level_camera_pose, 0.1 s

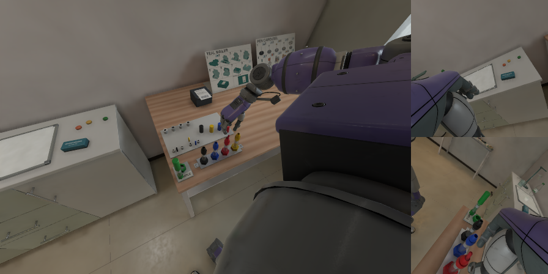R 103 416 386, 1 100 0, -91 1 -42, 16, tips 15 25 124, 15 69 125, 6 44 74, -10 40 66. L -469 134 18, 0 100 0, 71 0 -71, 96, tips 15 12 123, 21 -106 124, 4 -106 125, -13 -107 122. Base. Head -45 50. Camera 578, 0 77 64, 100 0 0
R526604346501600500409501458016t500500500i500500500m500500500r500500500 L383533254500600500571500429096t500500500i500500500m500500500r500500500 B500500500 E500500

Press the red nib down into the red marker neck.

R526604346500600500404500471016
